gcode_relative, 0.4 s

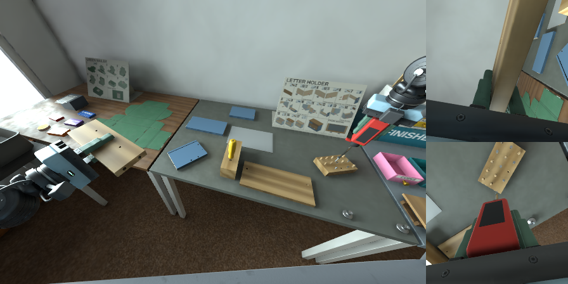R 523 -548 1025, 8 -5 -100, -68 -74 -1, 42. L 476 265 1071, 82 -57 1, 0 -1 -100, 16. Base. Head -3 45. Camera 182 -3 1344, 71 -4 -70, -5 -100 0

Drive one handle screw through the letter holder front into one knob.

T1 G91 G1 X0.0 Y0.0 Z0.0 A0.0 B0.0 C0.0 S32.1
T2 G91 G1 X0.0 Y0.0 Z0.0 A0.0 B0.0 C0.0 S0.0
M100 (base) -4.8 -22.3 0.0
